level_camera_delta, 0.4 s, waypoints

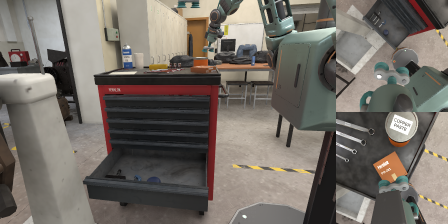R 233 27 1188, -19 92 35, 89 1 45, 40. L 69 -119 690, -3 99 11, 94 -1 34, 40. Camera 728, -1 32 95, 100 3 0

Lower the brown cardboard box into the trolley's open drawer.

R497505490498497506500 L500500500
